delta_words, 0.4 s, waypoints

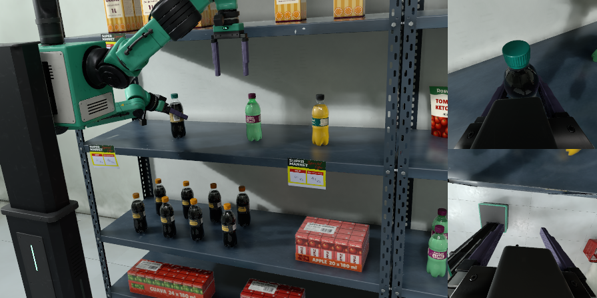R 9 181 1309, 0 100 0, 91 0 -41, 80. L -212 402 1736, 62 53 58, 68 0 -73, 56. Camera 1348, -2 31 95, 100 8 0

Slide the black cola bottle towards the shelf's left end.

R right 0 tipaway 0 L right 1 up 14 tipaway 0 close 5
